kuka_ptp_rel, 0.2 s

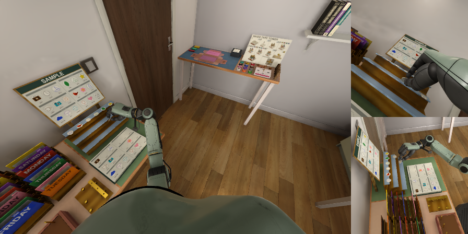R joints 22 25 85 78 -69 -62, 750 -5 138, 51 56 -65, 50 41 76, 0, tips 20 46 148, 21 69 150, 8 52 90, -13 48 80. Torso joints 544. Base. Camera 95 -45 722, 55 -38 -75, -57 -82 0

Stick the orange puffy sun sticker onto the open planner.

PTP_REL {A1 -1.17, A2 -5.58, A3 10.77, A4 -7.56, A5 -1.24, A6 7.43}
